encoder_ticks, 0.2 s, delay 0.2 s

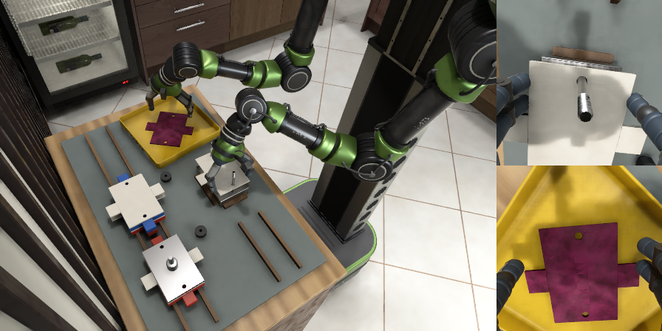R joints 14 0 114 -21 -79 -161, 478 -374 917, -8 -11 -99, -79 61 -1, 109, tips 0 -63 145, 12 62 147, -12 62 147. L joints -42 9 107 -31 -88 -144, 461 -33 934, -1 11 -99, 100 5 0, 90, tips 0 54 145, 12 -53 147, -12 -54 147. Torso joints 667. Base. Camera 784 466 1783, -37 -48 -80, -84 54 6
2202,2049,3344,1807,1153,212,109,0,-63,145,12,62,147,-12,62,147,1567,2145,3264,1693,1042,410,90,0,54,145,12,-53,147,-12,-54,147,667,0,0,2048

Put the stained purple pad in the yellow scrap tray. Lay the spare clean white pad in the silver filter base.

2201,2074,3392,1811,1084,186,109,0,-64,145,12,63,147,-12,62,147,1567,2129,3225,1691,1092,440,75,0,39,146,12,-40,147,-12,-41,147,667,0,0,2048
